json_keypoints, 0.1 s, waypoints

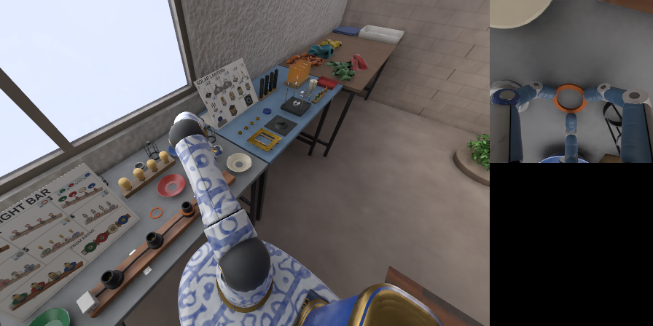R 561 -319 824, -1 -5 -100, 31 95 -5, 45, tips 0 -33 135, 24 14 132, -26 15 132. Base. Camera -12 90 1601, 40 -51 -76, -78 -62 0
{"arm": {"points": [562.3, -313.1, 944.3, 551.2, -350.1, 826.1, 571.6, -288.5, 822.8], "thumb": [0.0, -33.1, 134.8], "index": [24.3, 14.4, 132.3], "middle": [-26.2, 14.8, 132.3]}, "base": [0.0, 0.0, 0.000]}

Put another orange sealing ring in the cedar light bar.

{"arm": {"points": [562.2, -313.2, 948.0, 551.5, -349.2, 829.7, 571.3, -289.5, 826.5], "thumb": [0.0, -33.5, 135.6], "index": [23.2, 13.9, 132.0], "middle": [-25.7, 14.8, 132.1]}, "base": [-0.3, 0.4, 0.000]}
